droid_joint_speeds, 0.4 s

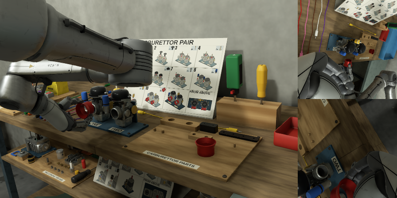R joints 70 10 -83 110 -160 112 78, 512 85 913, 97 21 -10, 0 -43 -90, 38, tips 14 23 134, 25 77 135, 6 78 135, -11 47 60. L joints 52 65 -42 52 -38 112 -128, 576 361 1159, -58 -80 18, -27 39 88, 22, tips 15 -31 134, 25 -69 136, 6 -70 135, -11 -70 131. Torso joints 729. Base. Camera -33 -636 1204, 74 60 -30, 61 -79 -8

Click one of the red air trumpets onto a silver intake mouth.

[0.24, -0.27, -0.23, -0.55, 0.17, -0.31, 0.46, 0.78, 0.000, -0.002, 0.000, 0.000, 0.000, 0.000, 0.000, 0.000, 0.000, 0.000, 0.000, 0.000, 0.00, 0.00, 0.00, 0.00, 0.00, -0.01, 0.00, 0.79, 0.000, 0.000, 0.000, 0.000, 0.000, 0.000, 0.000, 0.000, 0.000, 0.000, 0.000, 0.000, 0.003, 0.000, 0.000, 0.000]
